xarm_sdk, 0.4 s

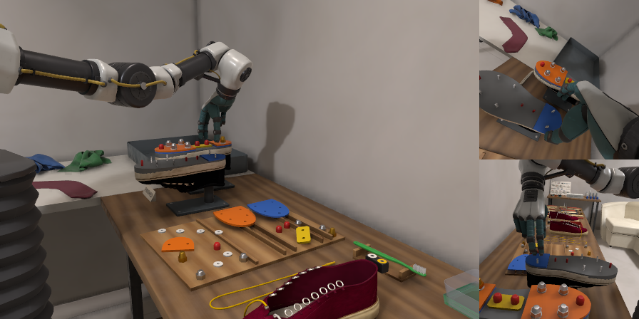R 653 -101 209, -14 0 -99, 35 94 -5, 80, tips 15 0 124, 24 94 125, 7 94 125, -10 40 66, -21 39 59. Base. Camera -146 -931 418, 72 65 -24, 66 -75 -1
arm.set_servo_cartesian([653.3, -100.6, 209.3, -177.2, -7.4, 159.3])
arm.set_gripper_position(706)
arm.move_thumb(15.1, -0.5, 124.2)
arm.move_index(23.7, 94.4, 125.4)
arm.move_middle(6.5, 94.2, 125.3)
arm.move_ring(-9.9, 40.3, 65.7)
arm.move_little(-21.2, 38.8, 59.3)
base.move(0.0, 0.0, 0.0)

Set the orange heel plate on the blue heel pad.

arm.set_servo_cartesian([654.2, -99.4, 209.3, -177.2, -7.3, 159.3])
arm.set_gripper_position(708)
arm.move_index(23.7, 94.4, 125.3)
arm.move_middle(6.5, 94.1, 125.4)
arm.move_ring(-10.0, 40.4, 65.6)
arm.move_little(-20.8, 38.9, 59.3)
base.move(-15.4, -22.4, 4.1)
